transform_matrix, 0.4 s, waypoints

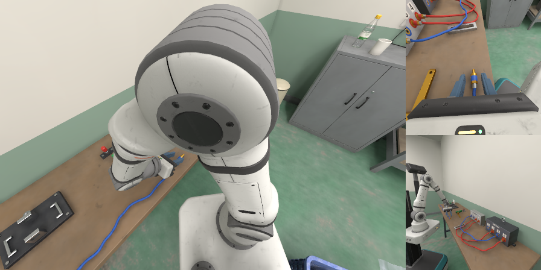R 303 209 40, 54 -52 -66, -69 -72 0, 37. Base. Camera -2 140 561, 61 -8 -79, -13 -99 0
matrix: 0.478 -0.692 0.540 0.303 -0.458 -0.722 -0.519 0.209 0.749 0.001 -0.663 0.040; gripper: 0.037
base: 0.000 0.000 0.000

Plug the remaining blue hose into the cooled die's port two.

matrix: 0.480 -0.688 0.545 0.311 -0.461 -0.726 -0.510 0.203 0.747 -0.006 -0.665 0.016; gripper: 0.034
